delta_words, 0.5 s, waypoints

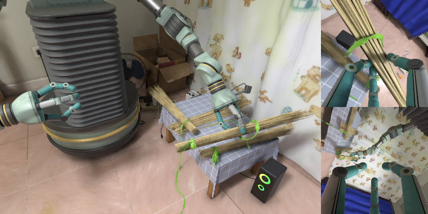R -260 304 510, 86 0 51, 0 -100 -1, 42, tips 0 -29 147, 25 15 147, -25 14 147. L 263 465 543, 39 70 -60, 0 -65 -76, 28, tips 0 41 147, 8 -10 147, -8 -10 147. Camera 834, -1 56 83, 100 2 0

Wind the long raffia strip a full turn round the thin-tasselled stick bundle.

R right 0 open 1t500500500i501500500m500500500 L left 20 down 67 away 33 tipaway 12 ccw 10 tipleft 10 close 15t500470490i487520488m515518488
